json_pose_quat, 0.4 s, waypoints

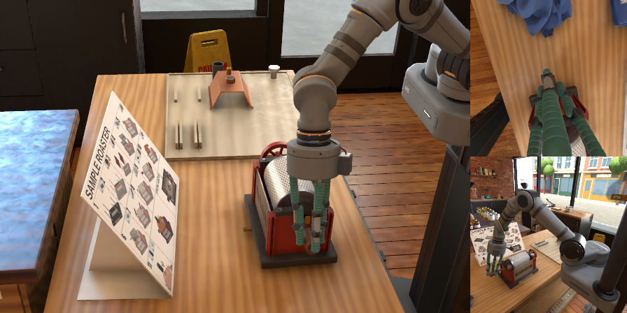R 486 391 133, -1 30 -96, 85 51 15, 32. Base. Camera 741 1220 877, -10 -83 -54, -99 11 2
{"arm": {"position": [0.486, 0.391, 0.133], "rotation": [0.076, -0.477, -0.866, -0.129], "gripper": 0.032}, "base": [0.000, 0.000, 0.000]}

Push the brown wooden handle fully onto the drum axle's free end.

{"arm": {"position": [0.487, 0.381, 0.133], "gripper": 0.024}}
